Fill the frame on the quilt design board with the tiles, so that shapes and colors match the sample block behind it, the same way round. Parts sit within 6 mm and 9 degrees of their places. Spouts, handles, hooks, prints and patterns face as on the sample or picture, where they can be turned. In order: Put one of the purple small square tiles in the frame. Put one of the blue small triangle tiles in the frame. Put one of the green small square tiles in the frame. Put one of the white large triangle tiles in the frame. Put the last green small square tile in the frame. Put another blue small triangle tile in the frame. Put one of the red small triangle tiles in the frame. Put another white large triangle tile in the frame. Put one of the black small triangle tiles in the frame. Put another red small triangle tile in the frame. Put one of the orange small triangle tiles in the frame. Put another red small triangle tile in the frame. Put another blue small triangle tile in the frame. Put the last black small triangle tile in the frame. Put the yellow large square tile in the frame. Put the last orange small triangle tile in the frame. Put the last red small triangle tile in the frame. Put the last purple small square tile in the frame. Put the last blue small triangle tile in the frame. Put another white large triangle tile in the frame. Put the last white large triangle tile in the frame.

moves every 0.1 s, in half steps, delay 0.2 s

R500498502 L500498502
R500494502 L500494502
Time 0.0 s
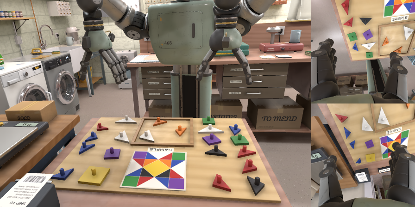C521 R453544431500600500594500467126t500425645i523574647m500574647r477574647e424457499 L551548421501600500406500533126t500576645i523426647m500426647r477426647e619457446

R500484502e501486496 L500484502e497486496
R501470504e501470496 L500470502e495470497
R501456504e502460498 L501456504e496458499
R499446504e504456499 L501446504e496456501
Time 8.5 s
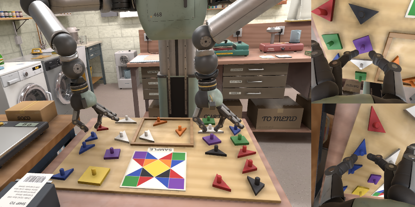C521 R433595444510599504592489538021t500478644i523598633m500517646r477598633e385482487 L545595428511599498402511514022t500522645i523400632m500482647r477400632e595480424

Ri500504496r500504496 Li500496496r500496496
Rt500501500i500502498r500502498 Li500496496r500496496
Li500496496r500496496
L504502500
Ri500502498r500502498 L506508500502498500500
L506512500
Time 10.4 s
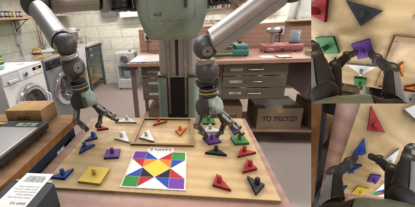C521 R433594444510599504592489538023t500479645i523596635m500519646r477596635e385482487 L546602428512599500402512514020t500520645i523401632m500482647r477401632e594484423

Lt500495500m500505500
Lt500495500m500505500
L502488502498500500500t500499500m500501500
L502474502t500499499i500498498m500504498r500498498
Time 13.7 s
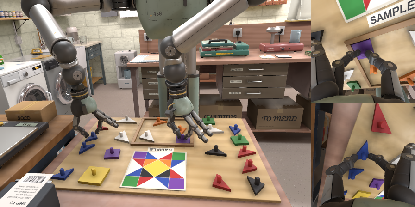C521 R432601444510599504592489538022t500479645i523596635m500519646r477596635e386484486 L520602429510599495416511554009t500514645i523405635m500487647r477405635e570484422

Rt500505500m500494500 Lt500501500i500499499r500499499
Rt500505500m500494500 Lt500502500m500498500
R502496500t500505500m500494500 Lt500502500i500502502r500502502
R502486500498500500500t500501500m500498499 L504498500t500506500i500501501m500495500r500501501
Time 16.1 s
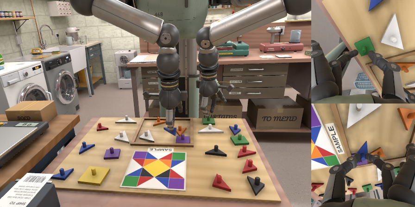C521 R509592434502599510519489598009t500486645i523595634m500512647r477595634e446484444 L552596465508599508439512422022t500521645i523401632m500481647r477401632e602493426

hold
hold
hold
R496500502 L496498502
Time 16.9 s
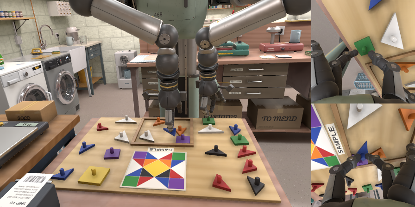C521 R508592434502599510520489597009t500486645i523595634m500512647r477595634e445484444 L551596465508599508439512422022t500521645i523401632m500481647r477401632e601493426

R498510502500496500500 L498504504
R494522502500494500500 L498510502
R494526502e506512500 L498516502
R498524502e508510500 L498518500498500500500
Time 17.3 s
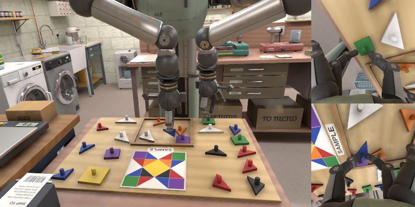C521 R508595434502599510517489598009t500486645i523595634m500512647r477595634e446486444 L551597465508599509438512422022t500521645i523401632m500481647r477401632e601494426

R500520502 L498516502
R500516502 L500512504
R500512500 L500508502
R502510500 L498506502
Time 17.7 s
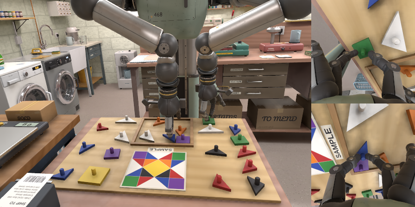C521 R508600434502599511517489598009t500486645i523595634m500512647r477595634e447488444 L551601465508599508438511422022t500521645i523401632m500481647r477401632e601496427

L498502502
hold
hold
Rt500502499m500497499 L500500502502500502500t500497500i500496497m500503500r500497497
Rt500499500m500499500 Lt500495500m500505500
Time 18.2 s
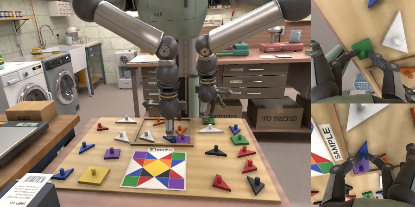C521 R508601433502599510517489598008t500486645i523595634m500512647r477595634e448489444 L551602465508599508438511422022t500520645i523401632m500481647r477401632e601497427

Rm500501500
Lt500495500m500505500
Rt500498500m500501499 Lt500496500m500505500
R500500502m500501499 L500496502t500496500m500505500
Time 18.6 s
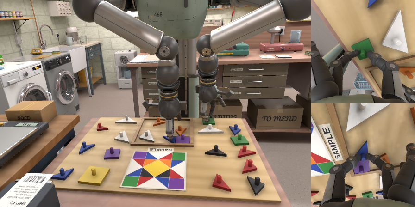C521 R508601433502599510517489598010t500486645i523595634m500513648r477595634e448489444 L551602465507599509438511422014t500517645i523398629m500485647r477401633e602497427

R500498502t500493500m500505499 L500488502t500501500m500501500
R500494502t500491500i500504498m500506500r500504498 L498476502498500498500t500498499i500502502m500503498r500497497
R498486502t500491500i500505497m500505500r500505497 L498462502i500504503r500498499
R498478502t500497500i500505496m500502500r500505496 L492456502t500496499m500504499r500499499
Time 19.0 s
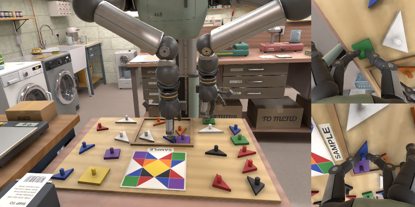C521 R508601433502599510517489598016t500483645i523595634m500516646r477595634e448489444 L551600465507599509438511422010t500515645i523397629m500487647r477402633e602495427

R496468504500498500500 L476464503i500503502r500499499e474474489
R492466504500494500500t500502500i500502498r500502498 L456478504i500504503r500501501e449482484
R466474509500484500500i500502498r500502498 L430490505r500503502
R437486518500472500500 L414498505t500498499r500502502
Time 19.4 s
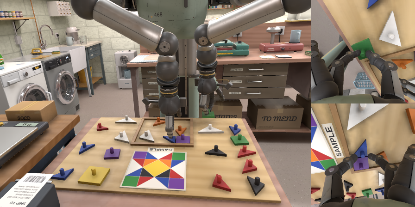C521 R508596434502599510516489598024t500478645i523599633m500519647r477599633e446485444 L548593465508599508438511422009t500514645i523402632m500487647r477401632e595490424

R409496526500458500500 L410502508500502500500e398490490
R401506530500454500500 L420504507r500501501e410480494
R425508523500464500500i500503498r500503498 L446506504r500499499e440492500
R461508514500480500500 L474504503
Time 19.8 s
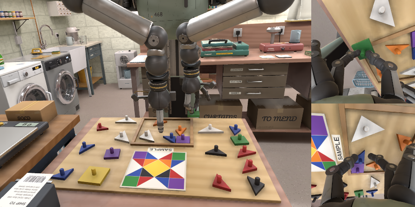C521 R493594437499599511492489599023t500479645i523598633m500519647r477598633e433480447 L530593465508599507438511422009t500514645i523405635m500487647r477403634e575489422

R486502505i500504496r500504496 L494502502
R500500502i500503497r500503497 Lm500504498r500501500
R502498502500500500500
L500498502r500503502
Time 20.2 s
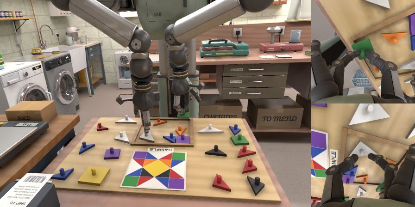C521 R485595440498599510479490597023t500479645i523600631m500519647r477600631e430479448 L524594465508599508438511422009t500514645i523405635m500487647r477402633e571489422

R500500502 L500500502
R500504502 L500508500500498500500
R500510502 L502518500500496500500
R500516502500500502500 L502524502
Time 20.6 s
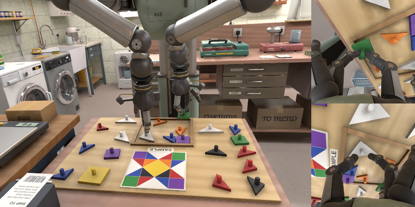C521 R485595440499599510479490597023t500479645i523602629m500519647r477602629e430479449 L524594465508599507438511422009t500514645i523405635m500488647r477405635e571490422

R500518502 L502526502
R500516502 L500522502
R500512502 L500516502
R500508502 L502512504
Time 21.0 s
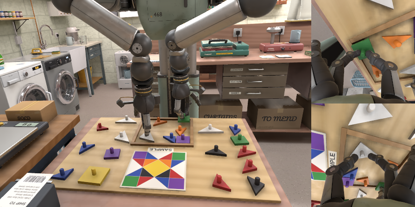C521 R485599440498599511479489597023t500479645i523602629m500519647r477602629e431482448 L525599465508599508439511421009t500514645i523405635m500488647r477405635e571494423

R500504502 L504508506
R500502502 L502504506
hold
L500500502
